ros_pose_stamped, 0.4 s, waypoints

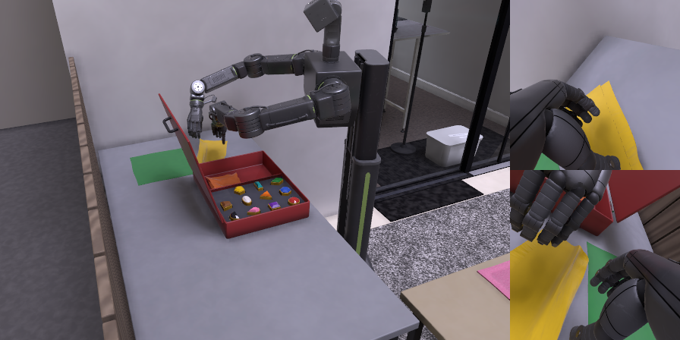R 590 -206 93, 0 1 -100, 14 99 1, 51, tips 12 8 104, 17 71 106, 3 71 106, -10 71 102, -23 73 92. L 481 -138 93, 0 0 -100, -11 99 0, 51, tips 13 -8 104, 18 -71 105, 3 -71 105, -11 -71 102, -23 -74 92. Base. Camera 422 1612 951, -4 -86 -51, -100 6 -2
right_pose: {position: {x: 0.5897, y: -0.2057, z: 0.0933}, orientation: {x: -0.070, y: -0.998, z: -0.003, w: 0.000}}
right_gripper: {position: 0.0507}
right_thumb: {thumb_x: 0.0124, thumb_y: 0.0077, thumb_z: 0.1044}
right_index: {index_x: 0.0175, index_y: 0.0712, index_z: 0.1056}
right_middle: {middle_x: 0.0030, middle_y: 0.0707, middle_z: 0.1056}
right_ring: {ring_x: -0.0101, ring_y: 0.0710, ring_z: 0.1021}
right_little: {little_x: -0.0230, little_y: 0.0732, little_z: 0.0922}
left_pose: {position: {x: 0.4812, y: -0.1377, z: 0.0932}, orientation: {x: 0.053, y: -0.999, z: 0.001, w: 0.002}}
left_gripper: {position: 0.0507}
left_thumb: {thumb_x: 0.0125, thumb_y: -0.0077, thumb_z: 0.1041}
left_index: {index_x: 0.0179, index_y: -0.0708, index_z: 0.1049}
left_middle: {middle_x: 0.0033, middle_y: -0.0713, middle_z: 0.1051}
left_ring: {ring_x: -0.0106, ring_y: -0.0713, ring_z: 0.1019}
left_little: {little_x: -0.0230, little_y: -0.0738, little_z: 0.0917}
base: {forward: 0.0000, left: 0.0000, turn_left: 0.000}

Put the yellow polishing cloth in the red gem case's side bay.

right_pose: {position: {x: 0.5832, y: -0.1940, z: 0.0514}, orientation: {x: -0.037, y: -0.999, z: -0.001, w: -0.001}}
right_gripper: {position: 0.0508}
right_thumb: {thumb_x: 0.0125, thumb_y: 0.0076, thumb_z: 0.1044}
right_index: {index_x: 0.0174, index_y: 0.0714, index_z: 0.1056}
right_middle: {middle_x: 0.0030, middle_y: 0.0708, middle_z: 0.1056}
right_ring: {ring_x: -0.0101, ring_y: 0.0712, ring_z: 0.1021}
left_pose: {position: {x: 0.4995, y: -0.1786, z: 0.0510}, orientation: {x: -0.036, y: -0.999, z: 0.005, w: 0.000}}
left_gripper: {position: 0.0509}
left_thumb: {thumb_x: 0.0126, thumb_y: -0.0076, thumb_z: 0.1041}
left_index: {index_x: 0.0179, index_y: -0.0710, index_z: 0.1049}
left_middle: {middle_x: 0.0033, middle_y: -0.0714, middle_z: 0.1051}
left_ring: {ring_x: -0.0105, ring_y: -0.0715, ring_z: 0.1019}
left_little: {little_x: -0.0229, little_y: -0.0737, little_z: 0.0918}
base: {forward: -0.0002, left: 0.0000, turn_left: 0.000}
